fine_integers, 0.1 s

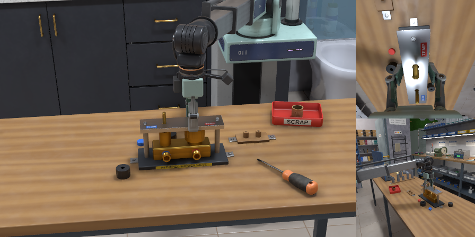R 831 -333 113, 0 0 -100, 100 -1 0, 58. Base. Camera 2130 -461 798, -89 6 -46, 8 100 -2
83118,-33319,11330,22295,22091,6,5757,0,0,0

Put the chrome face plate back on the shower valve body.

83119,-33321,11328,22287,22084,-7,7572,0,11,0
